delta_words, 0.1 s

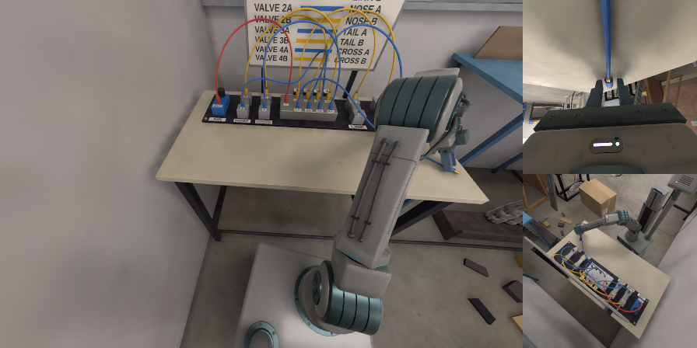R 615 435 369, 45 75 -49, 73 0 68, 25. Base. Camera 453, 0 79 61, 100 0 0

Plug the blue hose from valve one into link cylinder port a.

R down 6 close 5 B500500500
